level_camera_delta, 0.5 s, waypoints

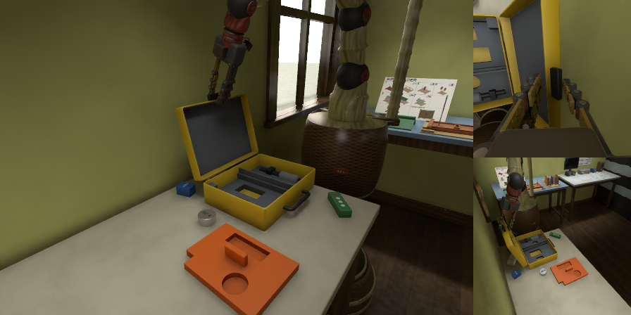R -68 128 880, -30 92 26, -71 -40 58, 39. Base. Camera 454, -1 38 92, 100 2 0

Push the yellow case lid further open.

R538492468500500500500 B500500500
